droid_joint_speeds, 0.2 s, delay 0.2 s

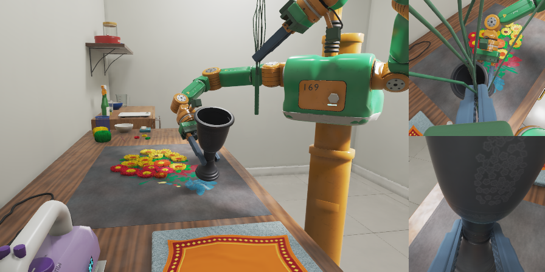R joints 76 81 -99 86 -34 57 -85, 372 -238 110, 26 72 -64, 89 -43 -12, 33. L joints 141 10 -127 66 5 63 120, 381 -92 397, -1 -77 -64, -100 1 0, 3. Torso joints 745. Camera 1048 221 355, -80 -57 -21, -58 81 1

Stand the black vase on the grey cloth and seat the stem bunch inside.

[-0.64, -0.54, 0.22, -0.35, 0.71, -0.02, -1.11, 0.71, -0.05, -0.17, 0.04, -0.04, 0.02, -0.13, 0.05, 1.00, 0.000]
